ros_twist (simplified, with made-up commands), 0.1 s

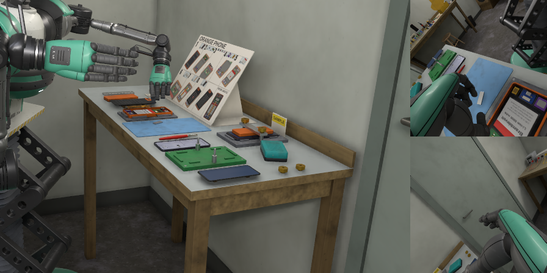R 394 -346 1167, 54 82 -20, 84 -54 9, 96, tips 15 -12 123, 21 106 124, 4 106 125, -13 107 122, -28 104 102. L 376 384 883, -1 0 -100, -7 100 1, 19, tips 16 -23 106, 17 -71 107, 6 -43 74, -10 -40 66, -21 -39 60. Camera 645 -1410 1354, -4 95 -31, 100 7 7

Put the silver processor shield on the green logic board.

right_twist: {linear: {x: 0.000, y: 0.000, z: 0.000}, angular: {x: 0.00, y: 0.00, z: 0.00}}
right_gripper: {position: 0.096}
right_thumb: {thumb_x: 0.000, thumb_y: 0.000, thumb_z: 0.000}
right_index: {index_x: 0.000, index_y: 0.000, index_z: 0.000}
right_middle: {middle_x: 0.000, middle_y: 0.000, middle_z: 0.000}
right_ring: {ring_x: 0.000, ring_y: 0.000, ring_z: 0.000}
right_little: {little_x: 0.000, little_y: 0.000, little_z: 0.000}
left_twist: {linear: {x: 0.018, y: -0.018, z: -0.023}, angular: {x: 0.00, y: -0.01, z: 0.68}}
left_gripper: {position: 0.019}
left_thumb: {thumb_x: 0.000, thumb_y: 0.000, thumb_z: 0.000}
left_index: {index_x: 0.000, index_y: 0.000, index_z: 0.000}
left_middle: {middle_x: 0.000, middle_y: 0.000, middle_z: 0.000}
left_ring: {ring_x: 0.000, ring_y: 0.000, ring_z: 0.000}
left_little: {little_x: 0.000, little_y: 0.000, little_z: 0.000}
